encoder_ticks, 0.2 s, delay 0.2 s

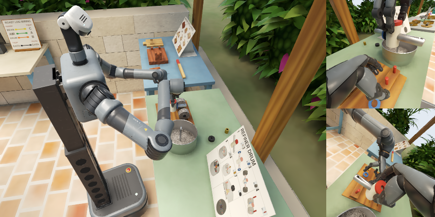R joints 38 59 -45 128 70 -61 -2, 482 -63 225, 1 -1 -100, 37 93 0, 35, tips 17 20 124, 26 71 125, 6 72 124, -14 43 56. L joints 22 34 -35 103 70 -68 3, 486 42 100, -43 -27 -86, -66 74 10, 57, tips 17 -10 124, 27 -83 125, 6 -83 125, -13 -40 67. Torso joints 792. Base. Camera 84 -892 1011, 28 68 -67, 92 -39 -2
2485,2723,1531,3499,2849,1352,2026,35,17,20,124,26,71,125,6,72,124,-14,43,56,2303,2440,1651,3218,2847,1271,2080,57,17,-10,124,27,-83,125,6,-83,125,-13,-40,67,792,0,0,2048

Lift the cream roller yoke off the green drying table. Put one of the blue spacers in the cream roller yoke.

2515,2658,1503,3471,2676,1307,2270,20,21,52,114,25,55,120,6,57,118,-13,43,56,2246,2490,1603,3311,2636,1346,2094,57,17,-10,124,27,-83,125,6,-83,125,-13,-40,67,793,0,0,2048
